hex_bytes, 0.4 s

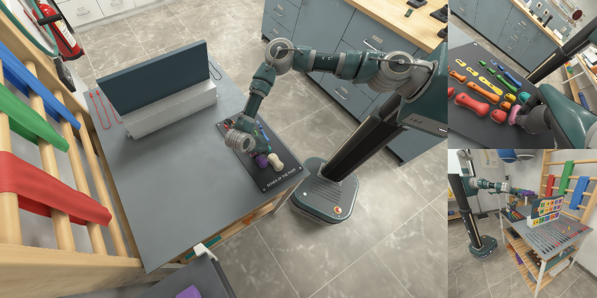R 117 844 456, -1 100 0, 87 0 48, 0, tips 15 38 125, 17 48 125, 6 44 72, -10 40 63, -22 40 58. Base. Camera 1692, -2 88 48, 100 2 0

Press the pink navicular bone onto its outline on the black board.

7FD813875800800800FFF8037E280C80082280E80080181480080181780A7FF80E800800800
